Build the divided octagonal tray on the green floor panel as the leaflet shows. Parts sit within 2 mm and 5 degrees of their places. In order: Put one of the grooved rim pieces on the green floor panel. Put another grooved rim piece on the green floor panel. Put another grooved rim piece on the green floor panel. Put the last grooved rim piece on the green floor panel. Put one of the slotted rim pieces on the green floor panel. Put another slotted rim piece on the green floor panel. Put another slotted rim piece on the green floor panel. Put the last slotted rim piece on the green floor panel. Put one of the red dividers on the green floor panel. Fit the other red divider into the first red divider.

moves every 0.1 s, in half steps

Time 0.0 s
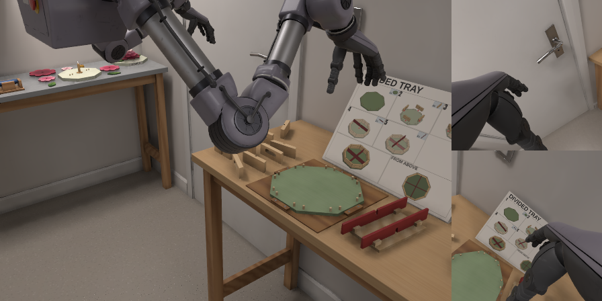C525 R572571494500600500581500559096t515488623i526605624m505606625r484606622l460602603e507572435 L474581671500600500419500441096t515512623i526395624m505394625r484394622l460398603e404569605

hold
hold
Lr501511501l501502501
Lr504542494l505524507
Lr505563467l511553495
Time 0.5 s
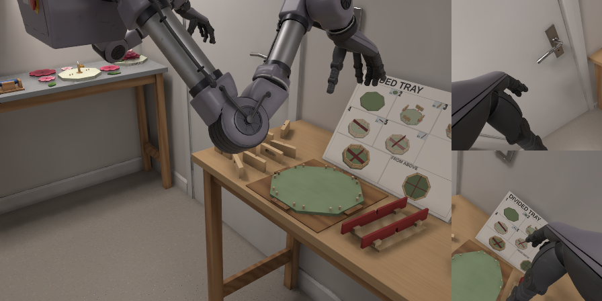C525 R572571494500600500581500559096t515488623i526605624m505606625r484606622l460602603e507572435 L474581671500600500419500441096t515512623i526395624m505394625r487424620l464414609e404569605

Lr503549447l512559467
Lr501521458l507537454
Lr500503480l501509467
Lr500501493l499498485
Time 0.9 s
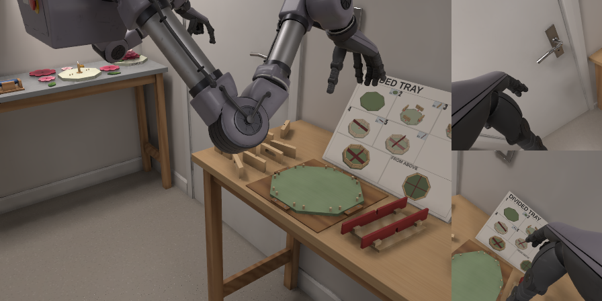C525 R572571494500600500581500559096t515488623i526605624m505606625r484606622l460602603e507572435 L474581671500600500419500441096t515512623i526395624m505394625r489460570l473462564e404569605

Lr500500495l500499494
R494500506502498501500 L502500494t500496501i500503501m500504500
R483500515503496502500 L506500484497502501500t500493501i499507501m500507500l500501498
R460502528507494504500 L513500470496506499500t500491501i499510501m500510500
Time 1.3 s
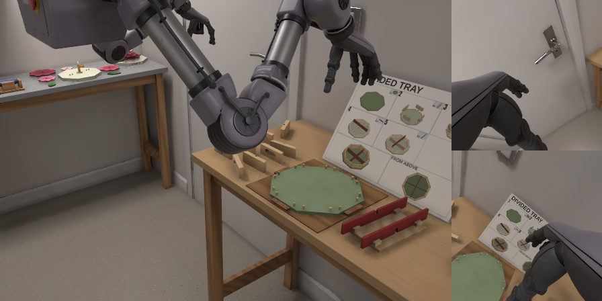C525 R569571497499600502580500561096t515488623i526605624m505606625r484606622l460602603e506573436 L475581668500600499419499442092t515507624i525401626m505399625r489460566l473462560e404570604

R435506543510490507500 L520502456497508498500t500490500i499510500m500510500
R411526547515486510500 L516510429497512498500t500490500i499509500m500511500
R392554543520486513500 L502520400498516496500t500489500i499510500m500511500
R385592536526492519500 L482534375498520496500t500489500i499510500m500511500
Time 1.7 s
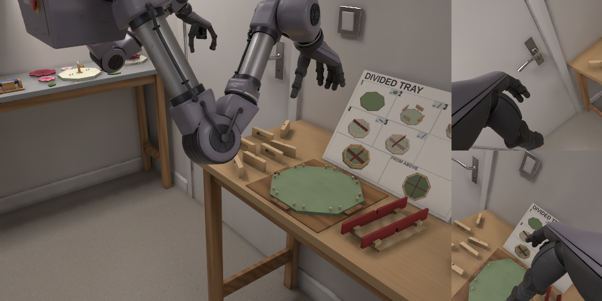C525 R549579507491599514574498567096t515488623i526605624m505606625r484606622l460602603e493581440 L477584651502600498413501450065t515494624i524413626m505413625r489460566l473463559e403576597

R388630531531500526500 L465548361497520498500t500489500i499510500m500511500
R399646522533508529500 L456558357493518496500t500489500i499510500m500511500
R410636509530514527500 L451566364488514492500t500490500i499510500m500511500
R432600505522514522500 L451570379487508491500t500492500i500505500m500505500
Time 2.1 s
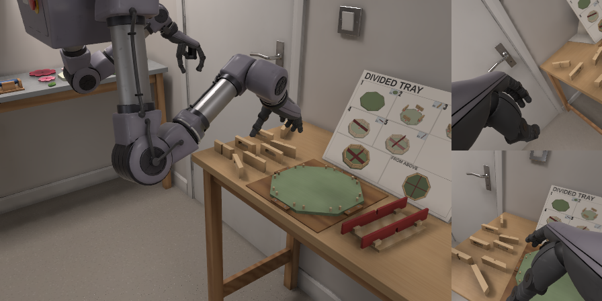C525 R527607512473589536579499562096t515488623i526605624m505606625r484606622l460602603e461588433 L467596621506600492408502461039t515481624i523426626m505427625r489460566l473463559e387587577

R458558506512510515500 L452572391485504490500t500498500i500504500m500503500
R481524504504506508500 L458568405483500489500t500501500
L463562418483496489500t500496499i500505499m500504499r500500499
L474544442487496491500t500499500i500501500m500501500r500499500
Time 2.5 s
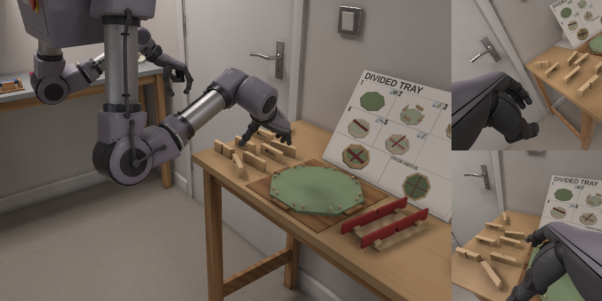C525 R523612513470587540581500559096t515488623i526605624m505606625r484606622l460602603e452588434 L458610601514597482409505459032t515478624i523430625m505430625r489460566l473463559e369588556

R503500499500500500500 L487524465492498494500t500497500i500502500m500501500r500499500
L497510486496498499500t500500501i500499500m500499500r500500501
Li500499500m500499500
L500500500498500499500
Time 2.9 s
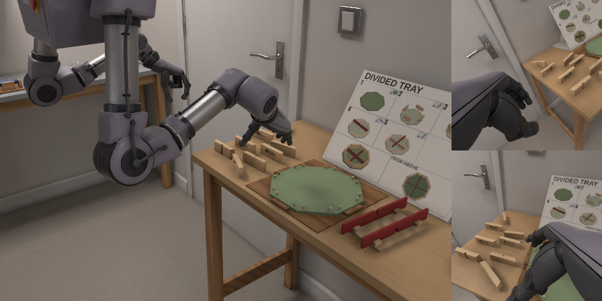C525 R523612512470586540581501559096t515488623i526605624m505606625r484606622l460602603e452588433 L458612598515597479409505458033t515477625i523429625m505429625r489460567l473463559e367588550

hold
hold
hold
B500500497
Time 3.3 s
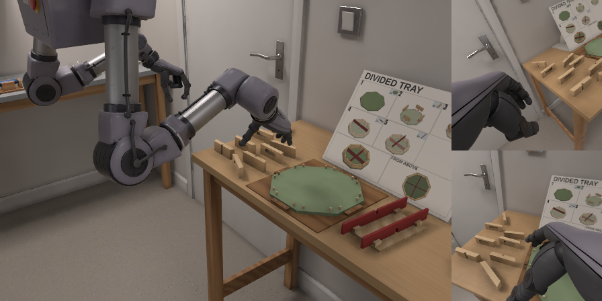C525 R523612512470586540581500559096t515488623i526605624m505606625r484606622l460602603e452588433 L458612598516596479409506458033t515477625i523429626m505429625r489460567l473463559e366587551

B500500491
B500499482
B501499472
B501499463
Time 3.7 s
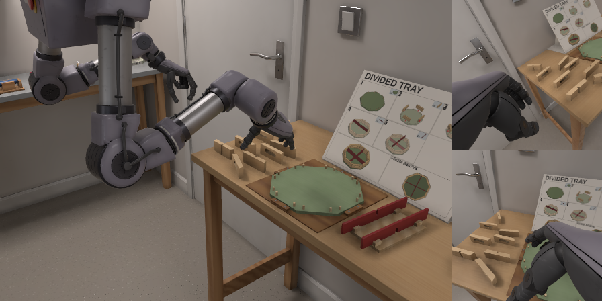C525 R524612505473586542585500553096t515488623i526605624m505606625r484606622l460602603e449588432 L464612595514596478407505464033t515477625i523429626m505429625r489460567l473463559e369587554

B501499454
B501499446
B501498440
B502498433
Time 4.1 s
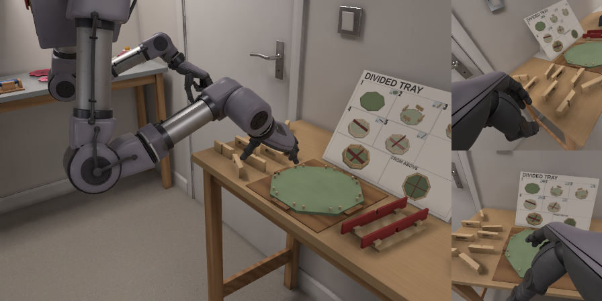C525 R525612487480586546592500538096t515488623i526605624m505606625r484606622l460602603e439588427 L481612585510596476402505481033t515477625i523429626m505429625r489460567l473463559e379587560

B502498430
B501498424
B501498422
B502498420
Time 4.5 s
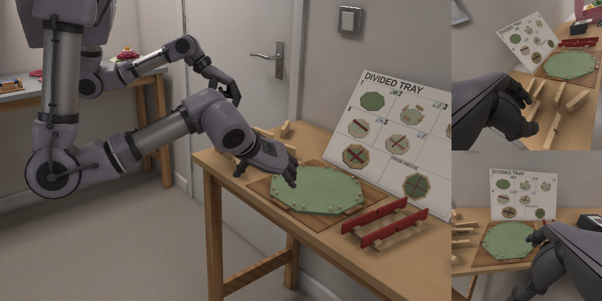C525 R520612462491586550599501516096t515488623i526605624m505606625r484606622l460602603e423588423 L500612568504596474400505504033t515477625i523429626m505429625r489460567l473463559e395588567

B502497420
B502497419
R498500499500500500500 L498500499500500500500 B502498421
B501498424
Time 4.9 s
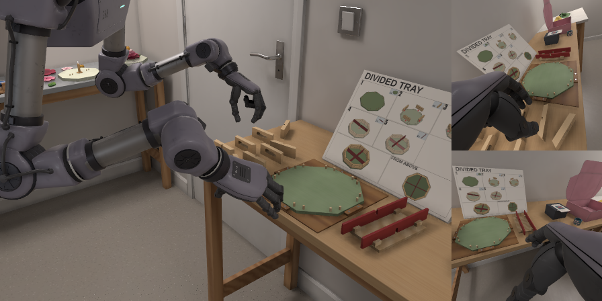C525 R510612437504586550600500492096t515488623i526605624m505606625r484606622l460602603e406588423 L516612545498597474404505528033t515477625i523429626m505429625r489460567l473463559e414588569

B501498428
R500500500 B501498433
B502498438
B501498444
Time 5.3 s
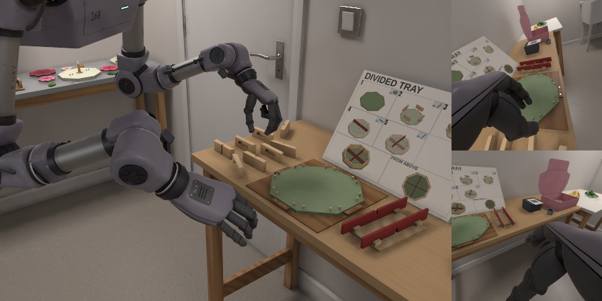C525 R497612419514586549596500472096t515488623i526605624m505606625r484606622l460602603e392588427 L525612524492597475412505546033t515477625i523429626m505429625r489460567l473463559e430588568

B501499451
B501499460
B501499468
B500499477
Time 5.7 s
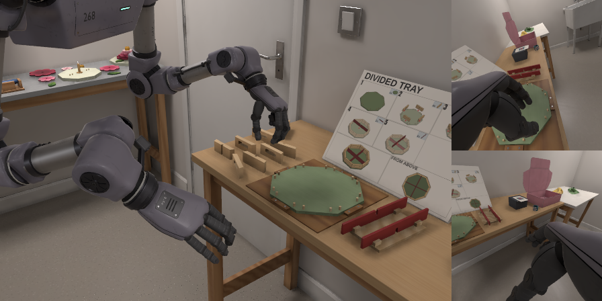C525 R488612411519586547592500461096t515488623i526605624m505606625r484606622l460602603e384588430 L527612511490596476417505556033t515477625i523429626m505429625r489460567l473463559e439588565

B500500487
hold
hold
hold
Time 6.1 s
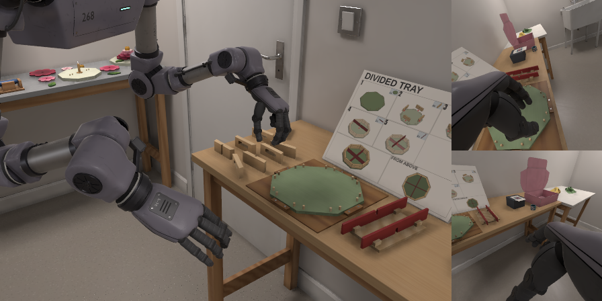C525 R487612410520586546592500460096t515488623i526605624m505606625r484606622l460602603e382588431 L528612510489596476418505557033t515477625i523429626m505429625r489460567l473463559e441587565

hold
R500498500 L500498500
R500486500e500486500 L500486500e500486500
R500472500e500470500 L500472500e500470500
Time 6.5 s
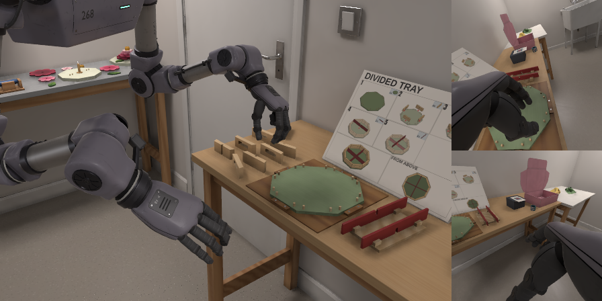C525 R487610410520586546592500460096t515488623i526605624m505606625r484606622l460602603e383587431 L527610510489596476418505557033t515477625i523429626m505429625r489460567l473463559e441587565

R500464500e500462500 L500464500e500462500
R500470500e499468502 L500470500e500468500
R500484500e500480500 L500482500e500482500
hold
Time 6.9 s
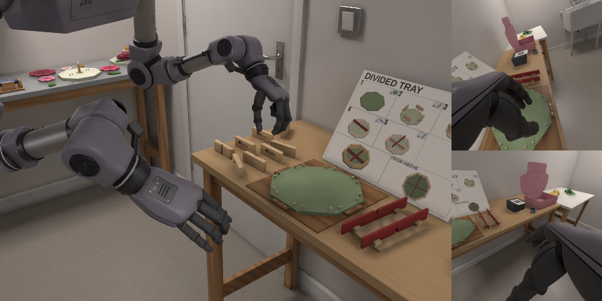C525 R487605410520586546592500460096t515488623i526605624m505606625r484606622l460602603e382580431 L528604509489596476418505557033t515477625i523429626m505429625r489460567l473463559e441580565

L500500500
hold
R500498500
L500500500
L501504506
L504508515
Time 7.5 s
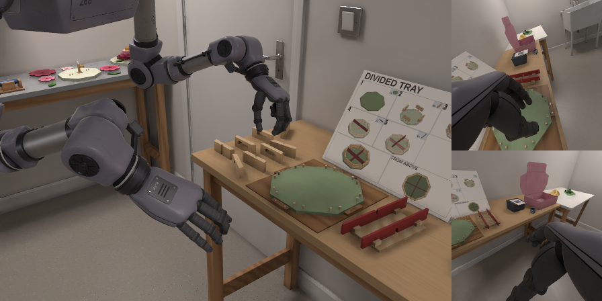C525 R487605410520586546592500460096t515488623i526605624m505606625r484606622l460602603e382580431 L528605510489596476418505557033t515477625i523429626m505429625r489460567l473463559e441580566

L512518544504496498500
L519528575507494497500
L527534607507492497500
L532534625509490497500
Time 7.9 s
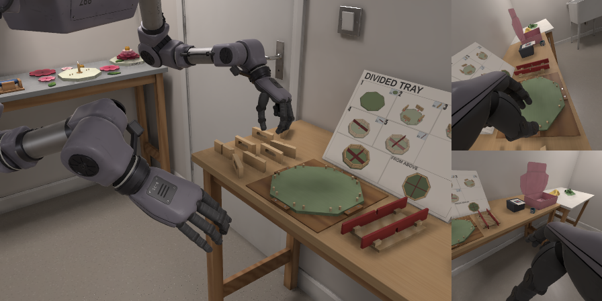C525 R487605410520586546592500460096t515488623i526605624m505606625r484606622l460602603e382580431 L533611529492598480416504554033t515477625i523429626m505429625r489460567l473463559e445569589

L533534630509490497500
L534536629509490497500
L537534633511490495500
L536534630511490495500
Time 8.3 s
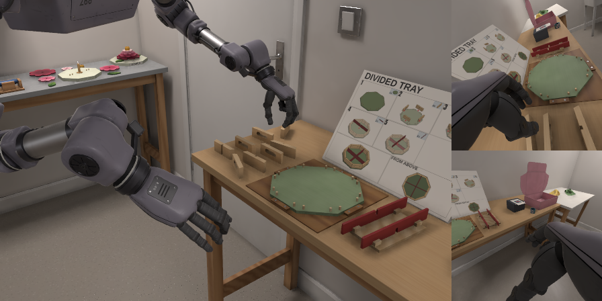C525 R487605410520586546592500460096t515488623i526605624m505606625r484606622l460602603e382580431 L540619557496599487412502547033t515477625i523429626m505429625r489460567l473463559e456544614

L534534629511490495500
L534534626509490497500
L535536631511490498500
L536536630511490498500
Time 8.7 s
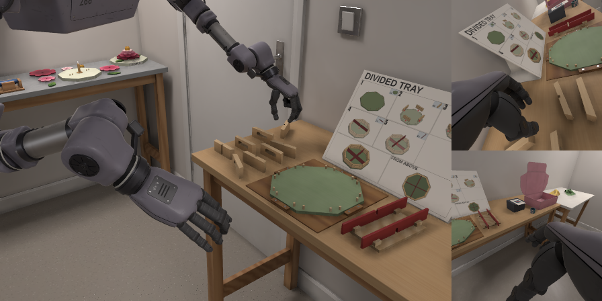C525 R487605410520586546592500460096t515488623i526605624m505606625r484606622l460602603e382580431 L548626586498600494409501541033t515477625i523429626m505429625r489460567l473463559e463531620

L533536620511490498500
L530534606509490497500
L521528574507494497500
L511522541506498499500
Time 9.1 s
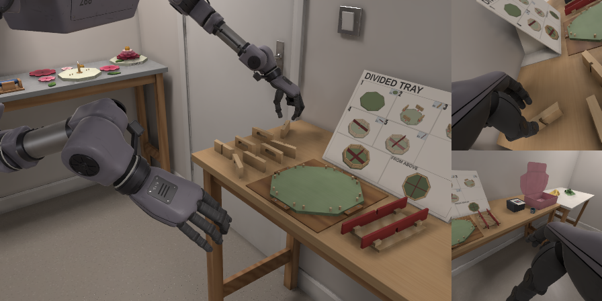C525 R487605410520586546592500460096t515488623i526605624m505606625r484606622l460602603e382580431 L554633606500600499407501536033t515477625i523429626m505429625r489460567l473463559e467534618

L504512515
L502504504
hold
hold
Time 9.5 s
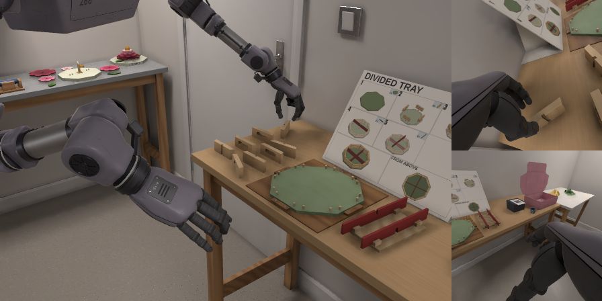C525 R487605410520586546592500460096t515488623i526605624m505606625r484606622l460602603e382580431 L554634607500600500407500536033t515477625i523429626m505429625r489460567l473463559e467536617

L500490500
L500478500
L499472502
L500476500
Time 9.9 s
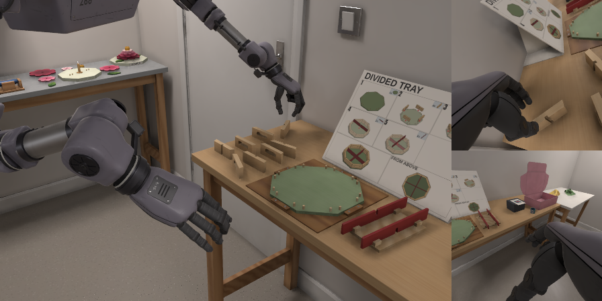C525 R487605410520586546592500460096t515488623i526605624m505606625r484606622l460602603e382580431 L554629607500600500407500536033t515477625i523429626m505429625r489460567l473463559e468530619

L499486497
hold
hold
hold
B499500500
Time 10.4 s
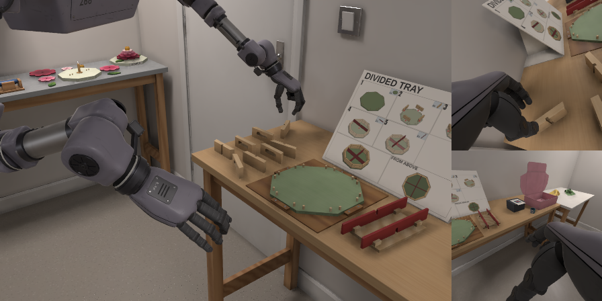C525 R487605410520586546592500460096t515488623i526605624m505606625r484606622l460602603e382580431 L554628607500600500407500536033t515477625i523429626m505429625r489460567l473463559e469528620

B491498499
B480495498
B473493498
B476493498
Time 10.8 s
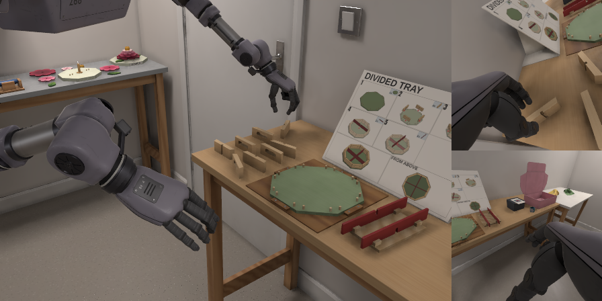C525 R479605411520586546591501460096t515488623i526605624m505606625r484606622l460602603e375580432 L547628607500600500407500536033t515477625i523429626m505429625r489460567l473463559e462528621

B488497499
hold
hold
hold
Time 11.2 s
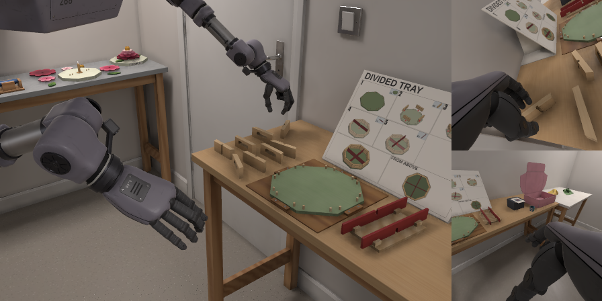C525 R476604411520586546591500459096t515488623i526605624m505606625r484606622l460602603e372580433 L545628608500600500407500536033t515477625i523429626m505429625r489460567l473463559e459528622

hold
hold
L504502501
L519510501
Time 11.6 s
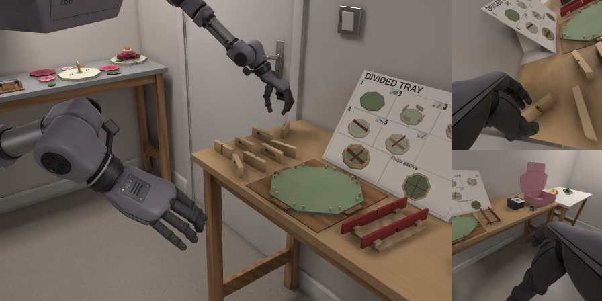C525 R476605411520586546591500459096t515488623i526605624m505606625r484606622l460602603e372580433 L545628608500600500407500536033t515477625i523429626m505429625r489460567l473463559e460528622

L536520497
L542524494
L542524494500498500500
L526516498
